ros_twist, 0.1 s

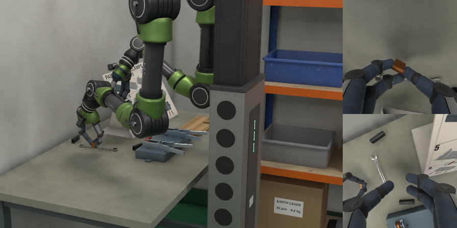R 456 -185 987, 26 3 -97, -24 -97 -9, 19, tips 0 -19 146, 12 18 147, -12 18 146. L 465 -20 854, -6 -19 -98, 100 -1 -6, 4, tips 0 12 144, 12 -17 147, -12 1 143. Base. Camera -623 1689 1549, 39 -88 -28, -91 -41 0

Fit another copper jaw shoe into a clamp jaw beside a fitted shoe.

right_twist: {linear: {x: 0.000, y: 0.000, z: 0.000}, angular: {x: 0.00, y: 0.00, z: 0.00}}
right_gripper: {position: 0.019}
right_thumb: {thumb_x: 0.000, thumb_y: 0.000, thumb_z: 0.000}
right_index: {index_x: 0.000, index_y: 0.000, index_z: 0.000}
right_middle: {middle_x: 0.000, middle_y: 0.000, middle_z: 0.000}
left_twist: {linear: {x: -0.076, y: -0.032, z: 0.096}, angular: {x: -0.04, y: 0.08, z: 0.09}}
left_gripper: {position: 0.000}
left_thumb: {thumb_x: 0.000, thumb_y: 0.000, thumb_z: 0.000}
left_index: {index_x: 0.000, index_y: 0.000, index_z: 0.000}
left_middle: {middle_x: 0.000, middle_y: 0.000, middle_z: 0.000}
cmd_vel: {linear: {x: 0.000, y: 0.000}, angular: {z: 0.00}}
